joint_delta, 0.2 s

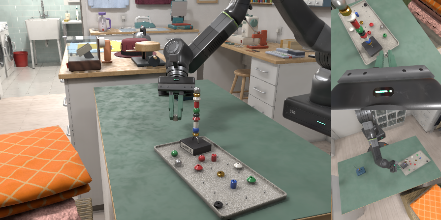R joints 19 57 77 -120 -53 -119, 716 -24 83, 36 61 -71, 86 -51 0, 12. Torso joints 434. Base. Camera 1128 736 407, -42 -84 -34, -89 45 0

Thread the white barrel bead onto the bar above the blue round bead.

R540455568522529488488 B500500500
